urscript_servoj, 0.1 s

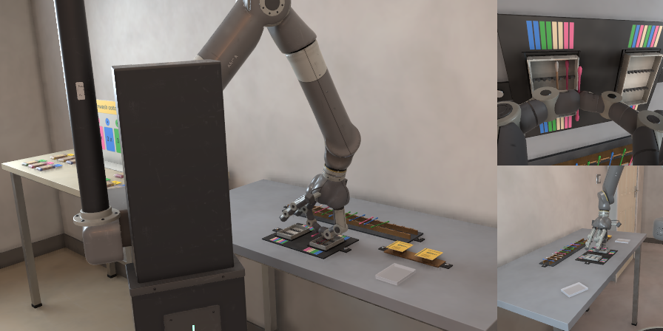R joints 87 35 2 121 16 40 -147, 171 -415 33, 26 13 -96, 84 45 29, 0, tips 0 -11 157, 30 106 171, 0 6 159, -30 104 172. Torso joints 755. Base. Camera -1118 135 580, 93 -26 -24, -28 -96 -5
servoj([1.5192, 0.6026, 0.0386, 2.1034, 0.2753, 0.6986, -2.5586])
rq_move(255)
set_thumb([0.000, -0.011, 0.157])
set_index([0.030, 0.106, 0.171])
set_middle([0.000, 0.006, 0.159])
set_ring([-0.030, 0.104, 0.172])
set_torso([0.755])
set_base([0.000, 0.000, 0.0000])

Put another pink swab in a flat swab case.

servoj([1.5181, 0.6042, 0.0374, 2.1009, 0.2741, 0.7013, -2.5588])
rq_move(251)
set_thumb([0.000, -0.016, 0.157])
set_middle([0.000, 0.011, 0.159])
